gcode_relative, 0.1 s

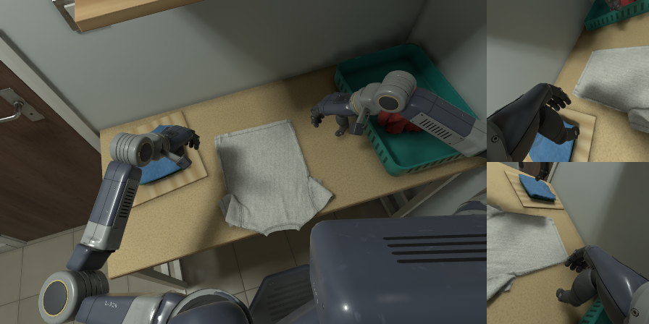R 500 -182 961, 0 0 -100, 78 62 0, 49, tips 15 15 124, 21 79 125, 4 79 125, -13 80 121, -28 82 110. L 537 220 961, 0 0 -100, -78 63 0, 49, tips 15 -15 124, 21 -79 125, 4 -79 125, -12 -79 121, -27 -81 109. Base. Camera 86 115 1687, 46 -5 -88, -26 -96 -9

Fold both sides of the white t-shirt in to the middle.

T1 G91 G1 X-6.9 Y14.2 Z-1.0 A0.0 B0.0 C1.4 S48.5
T1 M100 (thumb) 0.0 -1.0 0.0
T2 G91 G1 X3.7 Y-1.6 Z-1.5 A0.0 B0.0 C-1.1 S49.5
